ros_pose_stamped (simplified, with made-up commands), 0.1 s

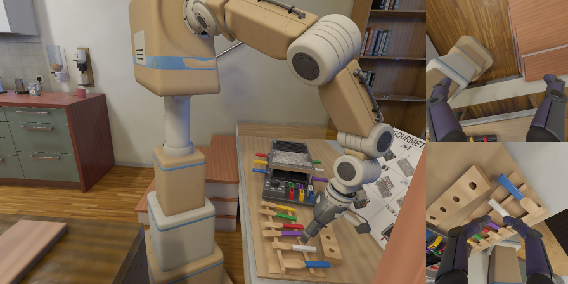R 190 -537 73, -6 26 -96, -98 -21 0, 21, tips 0 -19 146, 0 19 147. L 106 415 179, 1 0 -100, 67 75 1, 126, tips 0 90 136, 0 -90 137. Base. Camera -264 -846 515, 42 84 -35, 90 -44 3
right_pose: {position: {x: 0.1898, y: -0.5369, z: 0.0726}, orientation: {x: -0.772, y: 0.621, z: 0.106, w: 0.086}}
right_gripper: {position: 0.0213}
right_thumb: {thumb_x: 0.0000, thumb_y: -0.0192, thumb_z: 0.1455}
right_index: {index_x: 0.0000, index_y: 0.0186, index_z: 0.1465}
left_pose: {position: {x: 0.1056, y: 0.4146, z: 0.1792}, orientation: {x: 0.356, y: 0.934, z: 0.002, w: 0.002}}
left_gripper: {position: 0.1261}
left_thumb: {thumb_x: 0.0000, thumb_y: 0.0899, thumb_z: 0.1360}
left_index: {index_x: 0.0000, index_y: -0.0895, index_z: 0.1367}
base: {forward: 0.0000, left: 0.0000, turn_left: 0.000}

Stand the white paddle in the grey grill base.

right_pose: {position: {x: 0.1934, y: -0.5378, z: 0.0722}, orientation: {x: -0.823, y: 0.551, z: 0.117, w: 0.079}}
right_gripper: {position: 0.0210}
right_thumb: {thumb_x: 0.0000, thumb_y: -0.0185, thumb_z: 0.1455}
right_index: {index_x: 0.0000, index_y: 0.0181, index_z: 0.1464}
left_pose: {position: {x: 0.1055, y: 0.4148, z: 0.1791}, orientation: {x: 0.356, y: 0.934, z: 0.002, w: 0.002}}
left_thumb: {thumb_x: 0.0000, thumb_y: 0.0900, thumb_z: 0.1355}
left_index: {index_x: 0.0000, index_y: -0.0892, index_z: 0.1364}
